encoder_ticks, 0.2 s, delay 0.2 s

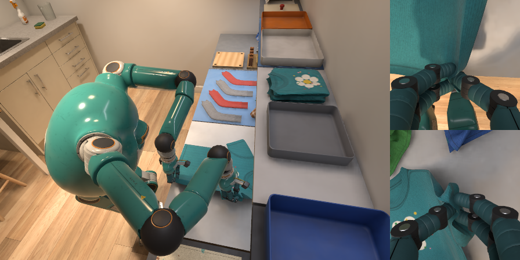R joints 96 85 -80 121 -106 73 16, 494 -303 95, 25 -11 -96, -68 -73 -9, 0, tips 0 -6 146, 12 7 147, -12 5 146. L joints 118 8 -88 102 -93 76 9, 264 -156 56, 0 0 -100, -36 -93 0, 0, tips 0 5 146, 12 -7 146, -12 -7 147. Torso joints 402. Base. Camera 334 -692 877, 6 70 -71, 99 -15 -7
3144,3017,1142,3420,838,2883,2229,0,0,-6,146,12,7,147,-12,5,146,3394,2134,1045,3209,991,2913,2146,0,0,5,146,12,-7,146,-12,-7,147,402,0,0,2048

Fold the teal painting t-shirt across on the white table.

3218,3028,1123,3494,791,2921,2244,0,0,24,126,12,-18,133,-12,-18,133,3429,2153,1066,3240,1025,2922,2160,0,0,-25,125,12,17,134,-12,16,134,400,0,0,2048
